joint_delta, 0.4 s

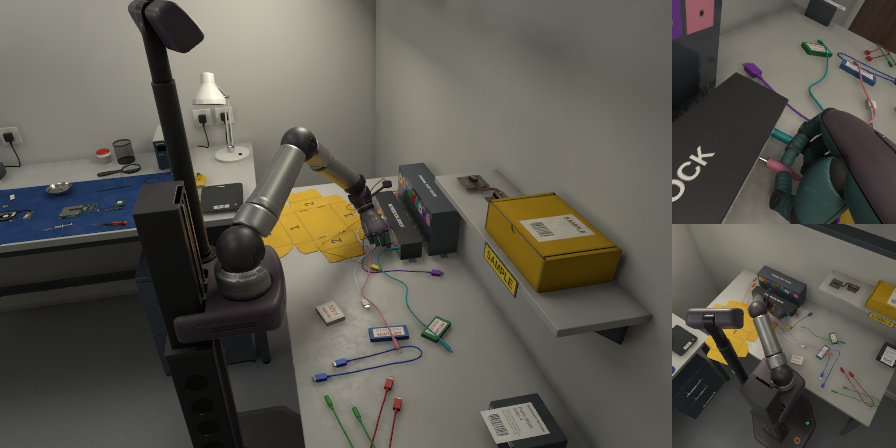R joints -55 66 -9 67 -32 74 158, 514 320 869, 30 -7 -95, 7 -99 9, 0, tips 17 36 106, 19 55 108, 7 45 62, -10 43 56, -22 42 51. Torso joints 727. Base. Camera 142 -1013 1819, 13 84 -53, 98 -17 -4

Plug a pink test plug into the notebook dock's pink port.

R505505499488499503493500t504520487i505481485m500499501r500500500l500500500 B500500500
